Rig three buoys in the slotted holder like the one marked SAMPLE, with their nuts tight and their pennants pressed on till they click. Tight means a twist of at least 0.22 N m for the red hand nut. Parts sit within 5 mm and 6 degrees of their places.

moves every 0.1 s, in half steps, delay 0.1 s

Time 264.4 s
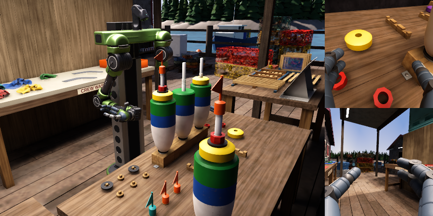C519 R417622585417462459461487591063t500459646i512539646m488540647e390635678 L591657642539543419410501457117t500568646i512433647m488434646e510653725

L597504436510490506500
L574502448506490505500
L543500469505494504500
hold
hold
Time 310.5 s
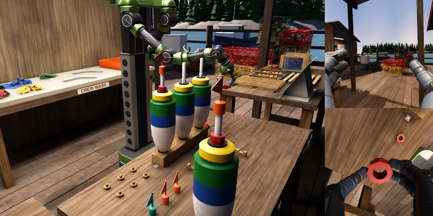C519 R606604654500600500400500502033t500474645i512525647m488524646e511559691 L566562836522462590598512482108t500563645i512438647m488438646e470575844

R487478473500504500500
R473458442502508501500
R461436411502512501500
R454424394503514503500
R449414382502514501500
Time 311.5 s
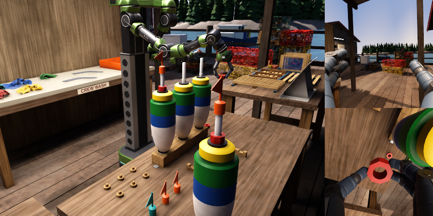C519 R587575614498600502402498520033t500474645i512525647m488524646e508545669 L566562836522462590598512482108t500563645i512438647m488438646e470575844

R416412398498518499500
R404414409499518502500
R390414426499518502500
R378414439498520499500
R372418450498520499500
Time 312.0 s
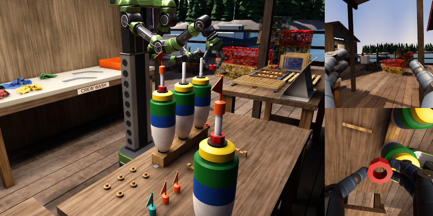C519 R565556593499600502406499534033t500474645i512525647m488524646e500540657 L566562836522462590598512482108t500563645i512438647m488438646e470575844

R369422456498520499500
R374428460497518500500
R381438463497518500500
R399452470499514502500
R420466476499512502500
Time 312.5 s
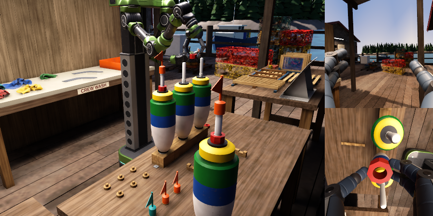C519 R538541584500600500412500547033t500474645i512524647m488524646e488541649 L566562836522462590598512482108t500563645i512438647m488438646e470575844

R451480487
hold
hold
hold
hold
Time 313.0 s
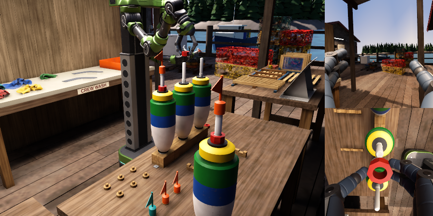C519 R532539582500600500413500550033t500474645i512524647m488524646e485540647 L566562836522462590598512482108t500563645i512438647m488438646e470575844

hold
hold
R500496506
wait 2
R500498503
hold
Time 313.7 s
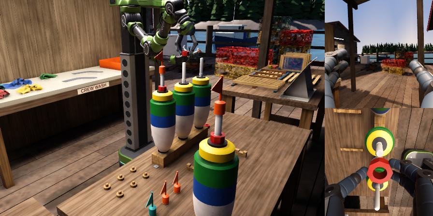C519 R532539582500600500413500550033t500474645i512524647m488524646e486540647 L566562836522462590598512482108t500563645i512438647m488438646e470575844

hold
R491514492502500501500
R484528481i500491497m500492498
R484538481
R491536489
R496528499
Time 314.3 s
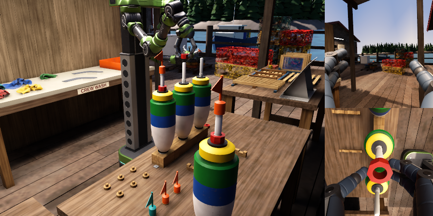C519 R530544579499600501413499550033t500474645i512524646m488524646e484542647 L566562836522462590598512482108t500563645i512438647m488438646e470575844

R497520503
R499514504
R499514504
R499522504
R500534503
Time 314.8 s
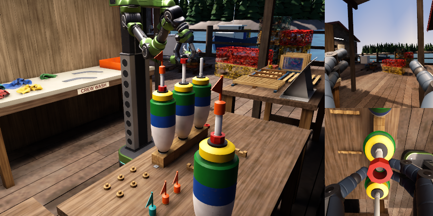C519 R530549579499600501413499550033t500474645i512524646m488524646e483545649 L566562836522462590598512482108t500563645i512438647m488438646e470575844

R500554503
R500568503
R499580504
R499578504
R499568504
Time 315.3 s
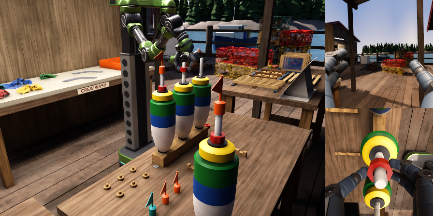C519 R530563579499600501413499550033t500474645i512524646m488524646e481553653 L566562836522462590598512482108t500563645i512438647m488438646e470575844

R497552503
R499530502
hold
hold
hold
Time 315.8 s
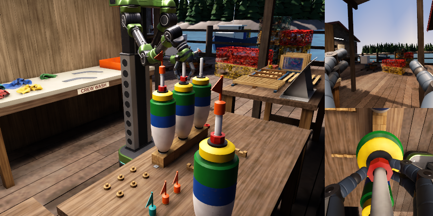C519 R530572579499600500413499550033t500474645i512524646m488524646e479556655 L566562836522462590598512482108t500563645i512438647m488438646e470575844

R497498503500498500500t500505498i500495499m500496499
R497496503498490499500t500501500i500499500m500499500
R497496503498460499500t500498500i500502500m500502500
R497496503500424500500t500498500i500503500m500503500
R499496502500400500500t500496500i500504500m500505500
R500496503501392498500t500495500i500504500m500506500
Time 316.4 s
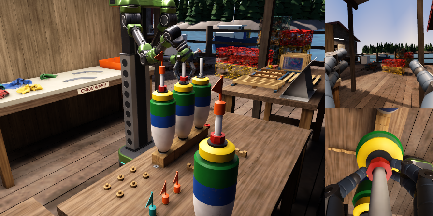C519 R529572579499600500402499522037t500472645i512527647m488526647e478553652 L566562836522462590598512482108t500563645i512438647m488438646e470575844

R500496503501392498500
R499496504501398498500t500504500i500495500m500495500 L500500503
R500496503500430497500t500511500i500489500m500489500
R500496503500476497500t500504499i500497499m500497499
R499498502500540500500t500508498i500494498m500494498
